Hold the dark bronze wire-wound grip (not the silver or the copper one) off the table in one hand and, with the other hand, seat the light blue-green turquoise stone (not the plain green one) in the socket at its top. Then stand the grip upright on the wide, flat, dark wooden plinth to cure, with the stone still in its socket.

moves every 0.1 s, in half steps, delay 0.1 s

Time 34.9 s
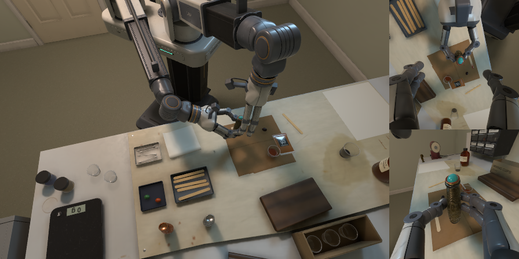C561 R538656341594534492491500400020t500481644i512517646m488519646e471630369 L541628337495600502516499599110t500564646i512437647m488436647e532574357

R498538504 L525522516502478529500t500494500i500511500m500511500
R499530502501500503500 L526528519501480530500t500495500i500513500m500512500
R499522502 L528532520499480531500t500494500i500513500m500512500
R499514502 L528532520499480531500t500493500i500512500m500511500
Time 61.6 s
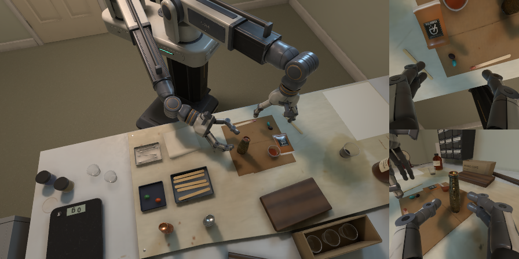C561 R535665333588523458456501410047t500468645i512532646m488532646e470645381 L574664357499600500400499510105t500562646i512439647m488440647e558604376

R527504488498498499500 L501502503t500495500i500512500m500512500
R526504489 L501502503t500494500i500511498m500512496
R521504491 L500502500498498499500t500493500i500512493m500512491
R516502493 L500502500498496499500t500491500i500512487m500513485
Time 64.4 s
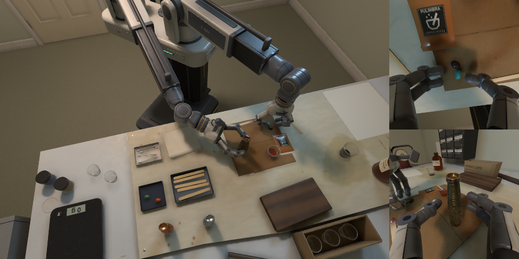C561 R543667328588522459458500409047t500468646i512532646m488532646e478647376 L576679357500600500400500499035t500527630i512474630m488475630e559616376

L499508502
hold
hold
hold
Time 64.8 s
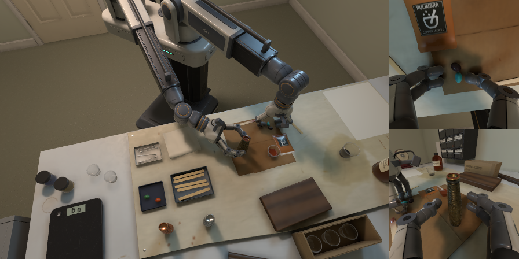C561 R543667328588522459458500409047t500468646i512532646m488532646e478647376 L576681357500600500400500499035t500527629i512475630m488475630e559618376

L502498501i500500501
L505496503m500499501
L510494503
L511490501
L509490500
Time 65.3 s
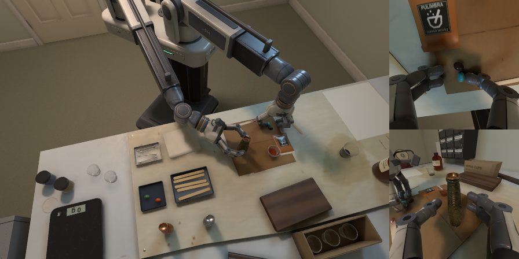C561 R543667328588522459458500409047t500468646i512532646m488532646e478647376 L577680357500600500400500499035t500527630i512475631m488474631e560617376

L509490500
L510490503
L510490503
L509492500
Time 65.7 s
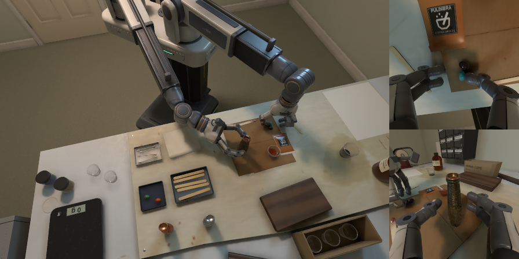C561 R543667328588522459458500409047t500468646i512532646m488532646e478647376 L579679357500600500400500499035t500527630i512475631m488474631e562616376

L509492500
L511492501
L510492503
L504486502
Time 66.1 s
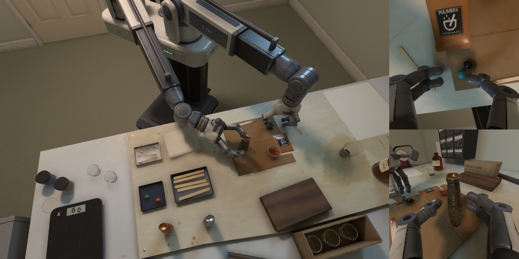C561 R543667328588522459458500409047t500468646i512532646m488532646e478647376 L582678357500600500400500499035t500527630i512475631m488474631e564615375

L495482502
L488478500
L483478502
L483482502
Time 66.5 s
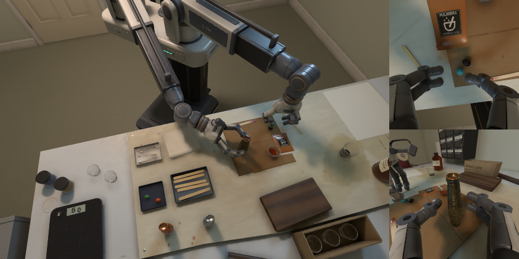C561 R543667328588522459458500409047t500468646i512532646m488532646e478647376 L581674357500600500400500499035t500527630i512475631m488474631e564613376

L484488500
L490492501
hold
hold
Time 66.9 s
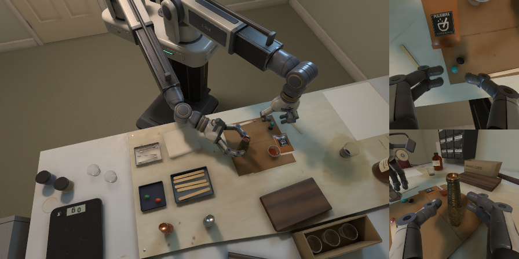C561 R543667328588522459458500409047t500468646i512532646m488532646e478647376 L578673357500600500400500499035t500527630i512475631m488474631e561611376

hold
L497504501500496500500t500492500i500509500m500509500
L496510503500490500500t500499499i500502499m500502499
L495514504499486502500t500496498i500504498m500504498
L497514505499486502500t500498500i500505500m500505500
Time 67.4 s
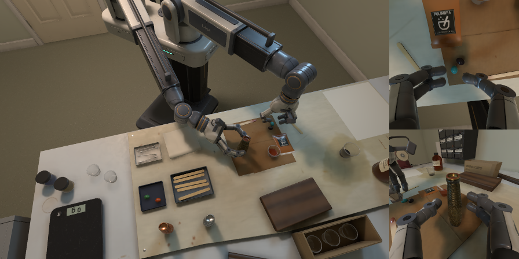C561 R543667328588522459458500409047t500468646i512532646m488532646e478647376 L578674357500600500400500495027t500523630i512479631m488479631e561612376

L498514504499486502500t500492501i500504501m500504501
L499514502499488502500t500497501i500504501m500504501
L499514502t500497500i500504500m500504500
L499514502500498500500t500502499i500501499m500501499
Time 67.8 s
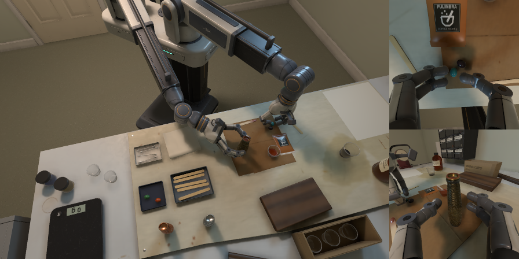C561 R543667328588522459458500409047t500468646i512532646m488532646e478647376 L578678358498600499401498485018t500518630i512483631m488483631e562615377

L499512502t500497498i500504498m500504498
L499508502t500498500i500501500m500501500
L499504502t500498500i500502500m500502500
Lt500495498i500504499m500504499
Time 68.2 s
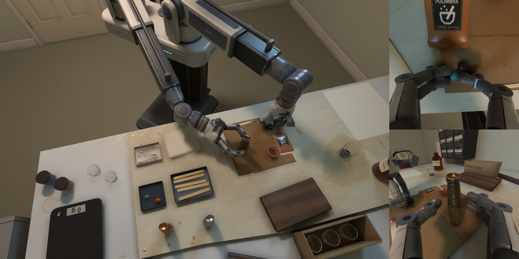C561 R543667328588522459458500409047t500468646i512532646m488532646e478647376 L578681358498600499401498484013t500516629i512486630m488486630e562617377

Lt500499500i500501500m500501500
Lt500501501i500498501m500499501
Lt500502502m500497502
hold
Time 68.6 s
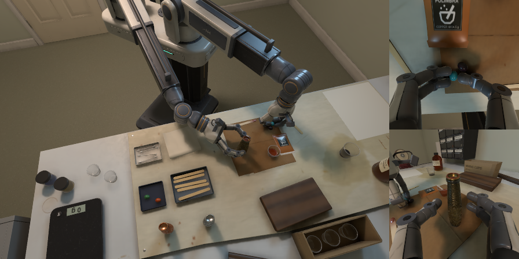C561 R543667328588522459458500409047t500468646i512532646m488532646e478647376 L578681358498600499401498484011t500515629i512487630m488487630e562618377

Lt500496500i500503501m500502501
L500500500t500495500i500504501m500504501
Lt500495500i500504500
Lt500499500i500505500m500505500
Lt500500499i500501500m500501500
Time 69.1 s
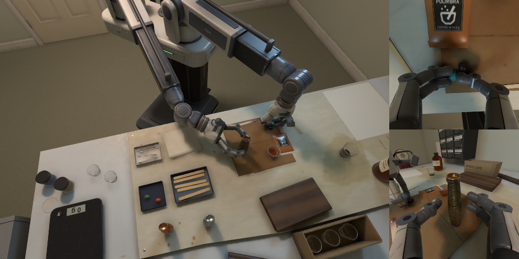C561 R543667328588522459458500409047t500468646i512532646m488532646e478647376 L578681358499600499401499484006t500512630i512489630m488489630e562618376

Lt500498498i500501499m500502499
L497500501t500497498
L497492501t500496498i500502499
L497484501
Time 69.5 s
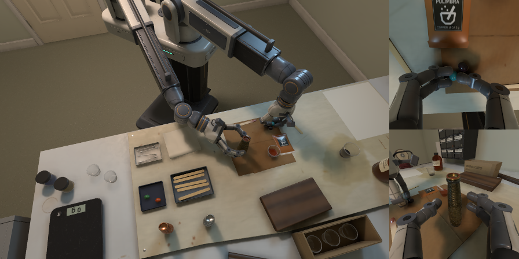C561 R543667328588522459458500409047t500468646i512532646m488532646e478647376 L578681358499600499401498484005t500512629i512490630m488490630e562618376

L497484501m500502499
Li500503499m500503499
L499496502i500504498
Lt500496498m500504498
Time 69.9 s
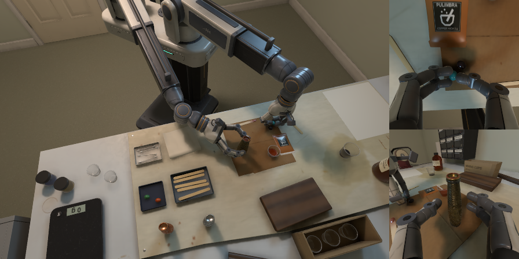C561 R543667328588522459458500409047t500468646i512532646m488532646e478647376 L578679358498600499401498484004t500511629i512490630m488490630e562616376

Rt500505500i500496500m500496500 L499496502
Rt500513500i500488500m500488500 L499484502500496500500
Rt500513499m500488500 L499470502500494500500
Rt500508500i500488500m500488500 L497450501500490500500
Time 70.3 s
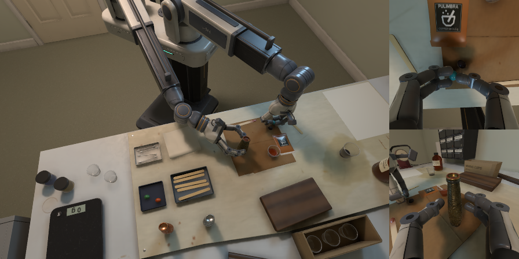C561 R543667328588522459458500409032t500476646i512525647m488525647e478647376 L578677358498600499402498483004t500511629i512490630m488490630e562615376

Rt500506500i500495500m500495500 L496434500500486500500
Rt500500499i500495500m500501500 L491424495500482500500
Rt500506498i500497499m500495498 L489422494500482500500
Rt500515494i500490497m500487496 L486422492502480501500
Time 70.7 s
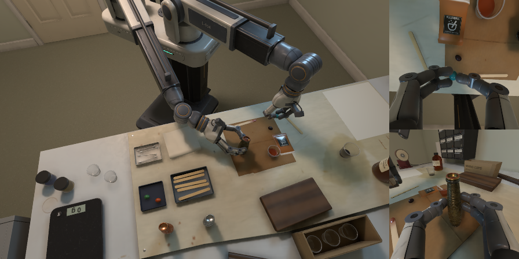C561 R543667328588522459458500409023t500480646i512518647m488521647e478647376 L577663357499600499404498472004t500511629i512490630m488490630e561605376

Rt500523490i500485494m500482493 L483422489502478501500
Rt500523489i500484493m500481493 L477424483500476500500
R497496501t500522490i500484493 L474426481500476500500
R497490501t500521491i500484494 L467430477500476500500
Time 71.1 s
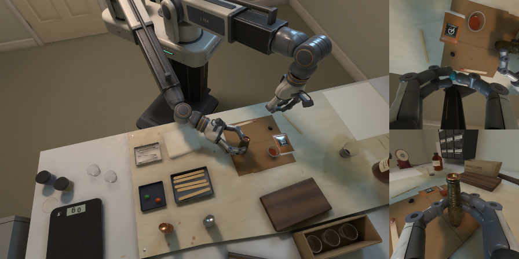C561 R543667328588522459458500409019t500482645i512517646m488520646e478647376 L573648354499600499410498457004t500511629i512490630m488490630e558592374

R497480501499498502500 L464434473500474500500
R499466502499496502500 L457442470500472500500
R499456502500494500500 L452448467500470500500
R499450502500492500500 L448456462499468502500
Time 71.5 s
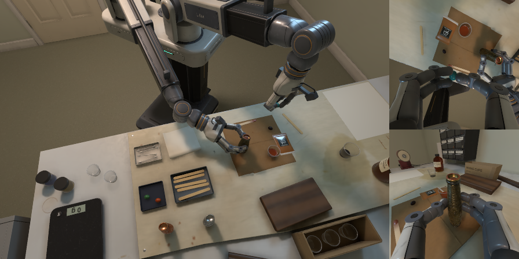C561 R543663328589523460459500409019t500482645i512517646m488520646e478644375 L565635347499600499420499440004t500511629i512490630m488490630e553581369

R497450501500494500500 L445466458499468502500
R497458501500494500500 L442476456502468501500
R499468502 L440486455502470501500
R499480502 L445494458500472500500
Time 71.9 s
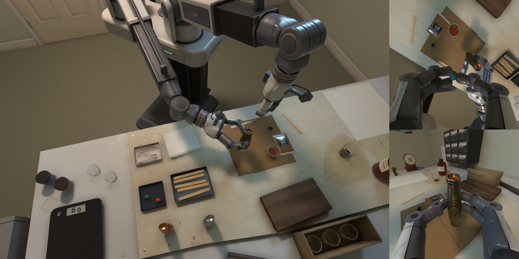C561 R543655328590523464463500407019t500482645i512517646m488520646e477636373 L555629339499600499434498425004t500511629i512490630m488490630e544575361

L451500464497474501500
L459504471499478502500
L469504478500484500500
L482502490
